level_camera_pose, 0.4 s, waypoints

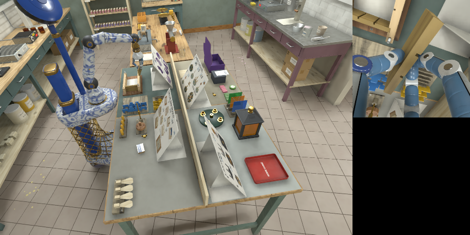R -360 869 1532, 0 100 0, 100 0 -2, 6, tips 0 -18 146, 5 4 146, -6 5 145. Base. Camera 1095, -4 70 72, 100 6 0
R410717633500600500600500498006t500500500i500500500m500500500 B500500500

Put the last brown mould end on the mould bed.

R398724647500600500586500449002t500516492i483489487m516490489
